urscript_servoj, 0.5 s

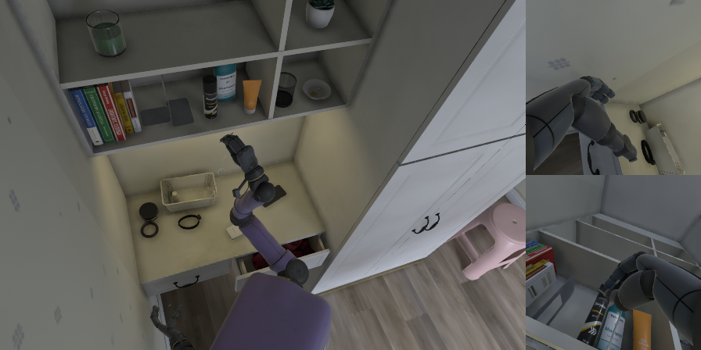R joints 121 14 -5 95 -5 -72 -2, 465 -353 772, 93 -36 7, -7 2 100, 0, tips 17 36 104, 26 50 106, 7 50 106. L joints 19 1 -19 144 10 -73 99, 489 70 165, 43 -90 -6, -85 -43 30, 83, tips 17 11 104, 26 -92 107, 7 -92 107. Torso joints 215. Camera 118 291 1688, 18 -53 -83, -89 -44 9
servoj([2.1065, 0.2479, -0.0788, 1.6639, -0.0855, -1.2507, -0.0378]) # right
rq_move(255) # right
set_thumb([0.017, 0.036, 0.104]) # right
set_index([0.026, 0.050, 0.106]) # right
set_middle([0.007, 0.050, 0.106]) # right
servoj([0.3235, 0.0178, -0.3298, 2.5162, 0.1796, -1.2698, 1.7345]) # left
rq_move(0) # left
set_thumb([0.017, 0.011, 0.104]) # left
set_index([0.026, -0.092, 0.107]) # left
set_middle([0.007, -0.092, 0.107]) # left
set_torso([0.215])

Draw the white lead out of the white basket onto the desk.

servoj([2.3369, 0.2238, -0.1013, 1.1990, -0.0241, -0.7431, -0.0526]) # right
set_thumb([0.019, 0.053, 0.095]) # right
set_index([0.026, 0.037, 0.099]) # right
set_middle([0.007, 0.044, 0.103]) # right
servoj([0.3238, 0.0178, -0.3299, 2.5164, 0.1794, -1.2707, 1.7345]) # left
